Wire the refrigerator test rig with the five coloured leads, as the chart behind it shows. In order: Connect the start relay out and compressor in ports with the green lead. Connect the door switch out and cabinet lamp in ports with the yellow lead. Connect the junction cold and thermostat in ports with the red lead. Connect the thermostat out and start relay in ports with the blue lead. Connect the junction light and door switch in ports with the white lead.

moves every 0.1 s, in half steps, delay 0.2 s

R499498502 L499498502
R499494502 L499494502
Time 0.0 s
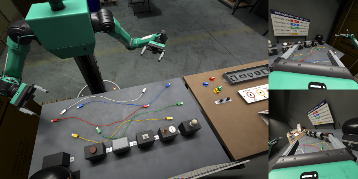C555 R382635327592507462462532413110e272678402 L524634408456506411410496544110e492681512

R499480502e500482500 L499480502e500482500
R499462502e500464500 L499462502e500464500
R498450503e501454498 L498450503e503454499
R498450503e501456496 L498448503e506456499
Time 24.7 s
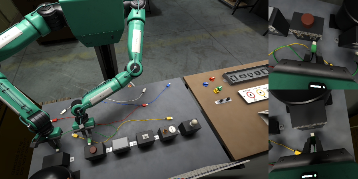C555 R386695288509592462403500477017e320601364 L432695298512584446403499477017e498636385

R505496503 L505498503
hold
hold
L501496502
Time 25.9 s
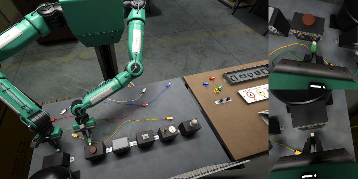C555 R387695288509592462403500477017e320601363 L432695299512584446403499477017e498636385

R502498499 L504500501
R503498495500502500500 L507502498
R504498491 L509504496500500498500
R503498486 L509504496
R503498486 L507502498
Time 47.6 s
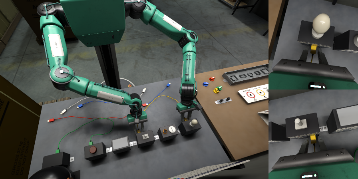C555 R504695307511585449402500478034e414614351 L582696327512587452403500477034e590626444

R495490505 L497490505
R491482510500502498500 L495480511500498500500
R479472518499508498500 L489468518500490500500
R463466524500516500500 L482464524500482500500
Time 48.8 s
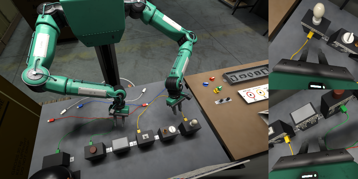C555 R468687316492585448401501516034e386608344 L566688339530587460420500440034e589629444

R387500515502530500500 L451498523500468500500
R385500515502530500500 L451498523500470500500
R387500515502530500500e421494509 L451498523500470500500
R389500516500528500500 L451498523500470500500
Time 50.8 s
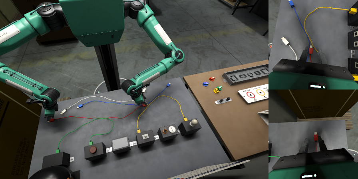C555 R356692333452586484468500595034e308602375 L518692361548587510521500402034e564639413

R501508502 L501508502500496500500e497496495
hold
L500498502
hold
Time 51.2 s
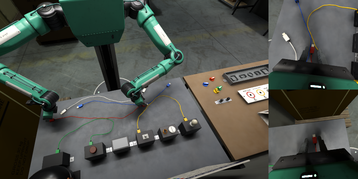C555 R355694333452586486472500596034e308603375 L517695361548587513526501403034e563638412

hold
hold
L503500503
R506496501 L505500503
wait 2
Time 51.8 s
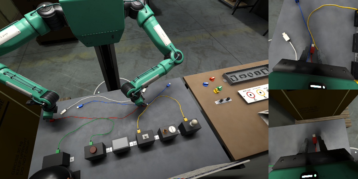C555 R355694333452586486472500596034e308603375 L517695361548587513525500403034e564639412

hold
R500504502500502500500 L501504502500500500489
R499510504 L501510502e501492494
R501518504 L500518502e502488490
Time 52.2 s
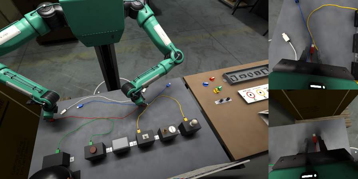C555 R355695332452586486472500596034e309603375 L518695361548587513525501403032e564639412

R499524504500502502500 L500524502498500501500e500490490
R499530504 L499528504e499490489
R501532504 L500528502e499486487
R501528504 L500524502e496492491
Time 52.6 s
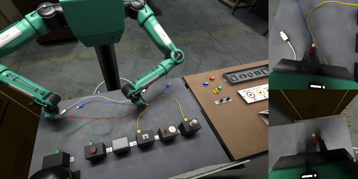C555 R355700333451586487474500596034e310606374 L518701362547587513525500403023e564636410

R501520504 L501522504
R501510502 L501514502500502500500
R501504502
L500500502
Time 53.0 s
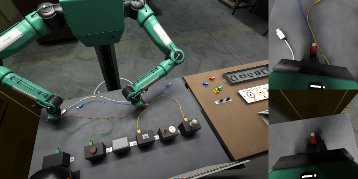C555 R355705333451586487474500596034e312608373 L518705362547587512525500403023e564636409

hold
R501498502500500500466 L500500502500500500477
hold
L501498502
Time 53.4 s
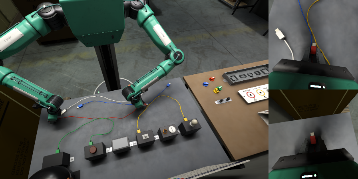C555 R355705333451586487474500596021e312608373 L517706362548587512525500403018e563636409

hold
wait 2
R502478500 L500480502e505480489
R502456500500498500500 L502458500500502500500e514454479
R513434499500490500500 L505434497500510500500e521430472
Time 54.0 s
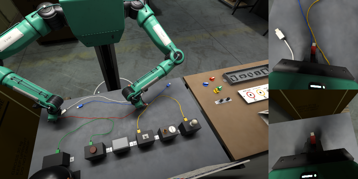C555 R355705333451586487474500596017e311608373 L517705362548587512525500403017e564634409

R530424497500482500500 L510424494500520500500e525416473
R558430492500474500500 L517430488500528500500e524416479
R579446489500468500500 L523446481500532500500e523434491
R596470485500466500500 L529472476502534500500
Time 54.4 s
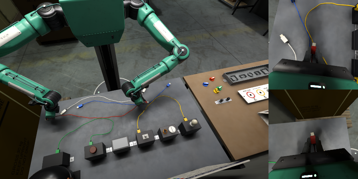C555 R360691332453586482464500593017e310602373 L519692360549587507514500401017e569618404

R607488483500466500500 L531492475500536500500
R613496483498464501500e574512442 L530498472500536500500
R611498484498464500500e579508446 L530498472500536500500
R611498484500464500500 L530498472500536500500
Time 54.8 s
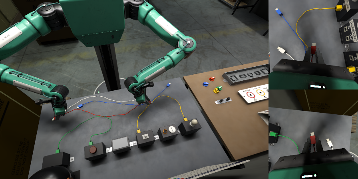C555 R381686328459586471442500582017e323604362 L524687355549587494488500401017e574611405

R609498484500466500500 L531498475498536500500e523494524
R609498484498466500500 L531498475498536500500
R611498484499464498500 L531498475500536500500
R611498484500464498500 L530498472500536500500
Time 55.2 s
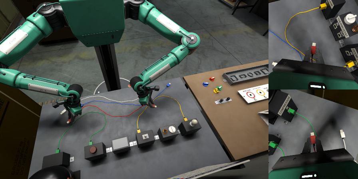C555 R404686324467586461423499564017e339606353 L531687349545587481462500407017e579608410

R609498484500466500500 L528498472500536500500
R610498482500466500500e580498475 L530498472500536500500
R609498484498466500500e580496478 L529498474500536500500
R609498484498464500500 L529496474500536500500
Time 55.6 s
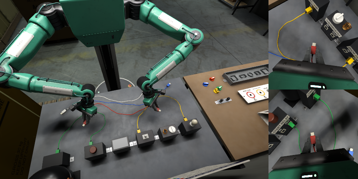C555 R428687320478586454409499542017e356606347 L537687342539587470439500421017e583605415

R609498486500464500500 L527496474500536500500
R609496484500464498500 L527498474500536500500
R607498483500464498500 L527500474500536500500
R603508482498466500500 L528506472500536500500
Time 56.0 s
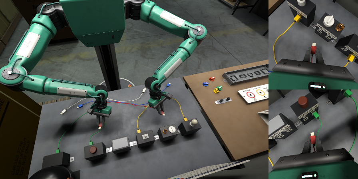C555 R452687316491586450401499516017e373606344 L544687336529587461420500440017e587602420

R596516480498466500500 L524514469500536500500
R575528479500466498500 L520526470498534500500
R550534480500470498500 L514534477498530500500
R524530485500480498500 L506530485500522500500
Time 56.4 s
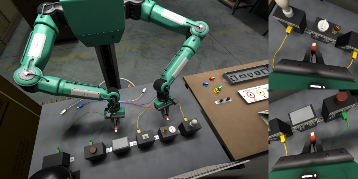C555 R474689311504586449400499490017e387608344 L550689329518587454407500464017e589601422

R508522492500490500500 L500520490500512500500
R499510496500496500500
L498502501
hold
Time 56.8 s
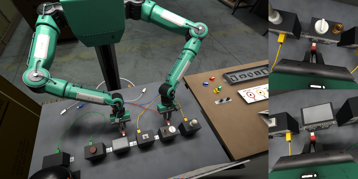C555 R480695308511586450403500478017e390611345 L551696326511587452403500477017e588602422

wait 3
R496500501
R493500502e504496499 L496496501
R493500502 L494496500
hold
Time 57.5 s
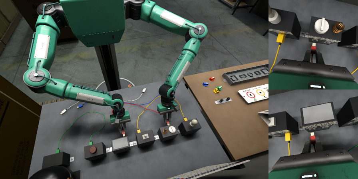C555 R480696308511586451403500477017e389611345 L552696326511587452403500477017e588603422

hold
R499498498 L500498500
R500496492498502500500 L501498496
R503496488 L501498494
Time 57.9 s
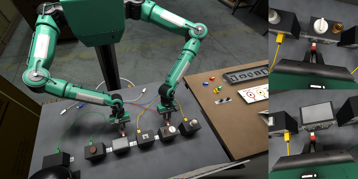C555 R479696308511586451403500478017e389610345 L551696326511587452403500477017e588603421

R503498488 L500496492
R501498488 L500496492
R501498488 L500496490
R501498486 L501498486
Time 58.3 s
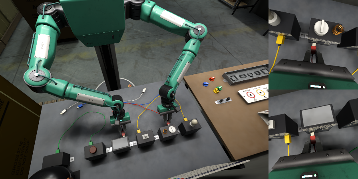C555 R480696305511586450402500478017e391610345 L552696324511587452403500477017e587603420

R502496482498500500500 L502498482
R504498476496500499500 L503498478496500499500
R504498474494500499500 L504498474494500499500
R505498472493500496500 L505498472
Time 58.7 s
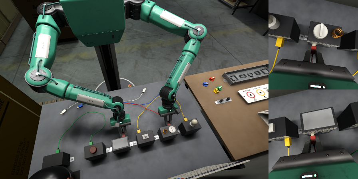C555 R481696303511586450402500478017e392611345 L552695322511587452403500477017e586603419

R505498472493500496500 L505498472492500498500
R504498476 L504498476
hold
hold
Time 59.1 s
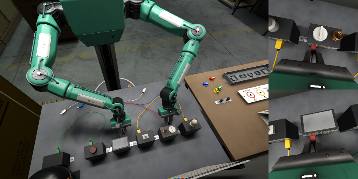C555 R481696302511585449402500478017e393611345 L553696320512587452403500477017e585603418

R501496486497500497500 L501498488496498499500e498492493
R500496494499500498500 L499498496500498500500e499490496
R498496500500500500500 L498498501500500500500e501498502
R498498501 L497498503500500500500
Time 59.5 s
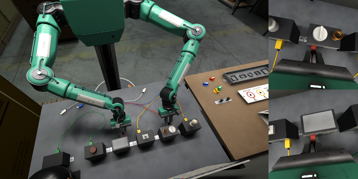C555 R481696302511586450402500478017e392611345 L553696320512587452403500476017e585602417

R498498501 L497498503
hold
hold
R496498501500500500517 L497498503500500500517
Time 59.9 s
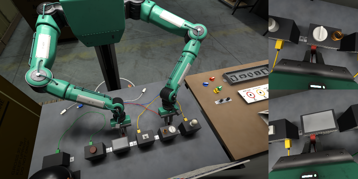C555 R481696302511586450402500478017e392611345 L553695320512587452403500477017e586602418

hold
hold
hold
hold
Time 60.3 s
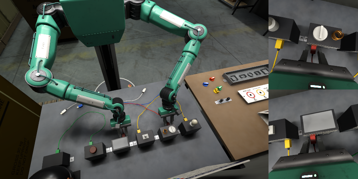C555 R481696302511586450402500478034e392611345 L553696321512587452403500477034e586602418

hold
R497490505 L497490505
R495480511500502500500 L495480511500496500500
R486468521498508500500 L497470522500488500500
R478466530500512498500 L500468535500480500500
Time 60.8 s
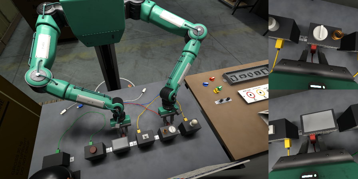C555 R480695302511586450402500478034e391610345 L552695321512587452403500476034e587601419

R464470536500516498500 L503472548500470500500
R454478538500520500500 L504478552500464500500
R447486538500522500500 L507486555500462500500
R443494537500522500500 L510494558500462500500
